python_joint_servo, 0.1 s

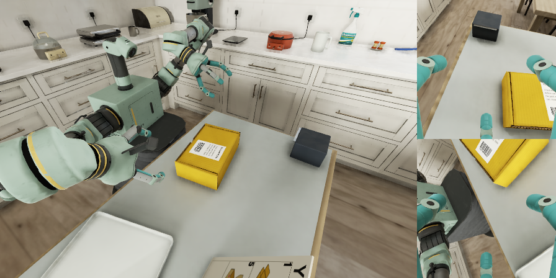R joints 126 56 -94 59 -102 159 -140, 433 -349 215, -15 70 -69, 15 -68 -72, 109, tips 0 -63 147, 54 31 147, -54 31 146. L joints 144 29 -93 123 -130 108 7, 455 91 243, 85 2 -53, 33 -80 50, 109, tips 0 63 147, 54 -31 147, -54 -32 147. Torso joints 74. Base. Camera 726 -570 555, -34 69 -64, 90 44 -1
right.servo_j([2.199, 0.970, -1.647, 1.036, -1.780, 2.775, -2.444])
right.gripper.move(0.109)
right.move_thumb(0.000, -0.063, 0.147)
right.move_index(0.054, 0.031, 0.147)
right.move_middle(-0.054, 0.031, 0.146)
left.servo_j([2.518, 0.506, -1.618, 2.152, -2.267, 1.885, 0.119])
left.gripper.move(0.109)
left.move_thumb(0.000, 0.063, 0.147)
left.move_index(0.054, -0.031, 0.147)
left.move_middle(-0.054, -0.032, 0.147)
torso.move(0.074)
base.move(0.000, 0.000, 0.000)

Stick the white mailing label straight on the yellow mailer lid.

finish()
